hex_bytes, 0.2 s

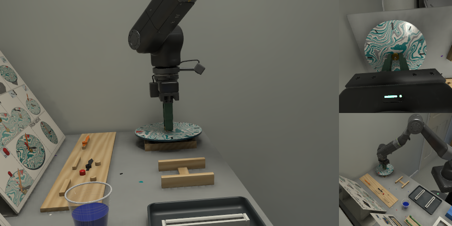R -10 226 838, 1 100 0, 12 0 -99, 19. Camera 275, -1 23 97, 100 3 0

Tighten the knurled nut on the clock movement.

80880480A8037F89F4EA7
